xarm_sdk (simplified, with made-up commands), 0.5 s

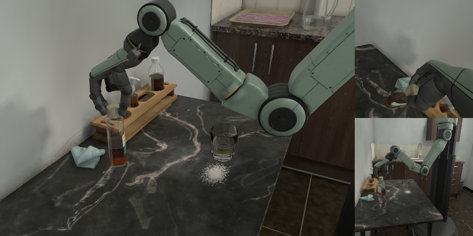R 563 -406 186, 0 1 -100, 68 -73 0, 27, tips 20 31 149, 31 76 150, 8 77 150, -13 48 73. Base. Camera 744 317 548, -40 -79 -47, -89 45 0
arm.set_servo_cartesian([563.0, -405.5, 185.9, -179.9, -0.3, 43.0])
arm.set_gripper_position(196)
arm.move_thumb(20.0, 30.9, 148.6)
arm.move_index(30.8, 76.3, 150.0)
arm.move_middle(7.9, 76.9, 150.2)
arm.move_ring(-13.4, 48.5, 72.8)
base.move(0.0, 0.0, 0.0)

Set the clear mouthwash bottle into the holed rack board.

arm.set_servo_cartesian([478.5, -470.0, 229.0, -179.9, -0.2, 33.7])
arm.set_gripper_position(81)
arm.move_thumb(22.0, 55.4, 141.1)
arm.move_index(29.1, 64.9, 146.1)
arm.move_middle(7.6, 64.5, 144.6)
arm.move_ring(-13.4, 50.1, 68.9)
